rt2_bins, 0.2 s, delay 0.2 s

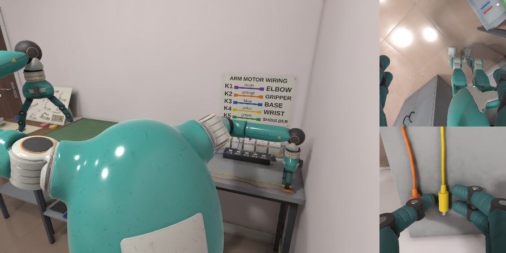R 57 -645 836, 0 1 -100, 68 -73 0, 21, tips 0 -19 144, 12 19 146, -12 19 145. L 366 245 1179, 0 0 -100, 0 -100 0, 126, tips 0 75 145, 12 -74 147, -12 -74 147. Base. Camera -541 104 1453, 85 -39 -36, -42 -91 -1

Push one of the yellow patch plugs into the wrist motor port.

0 128 128 128 128 128 128 219 128 133 128 128 123 128 128 123 127 128 128 128 128 128 128 0 128 128 128 128 128 128 128 128 128 128 128 128
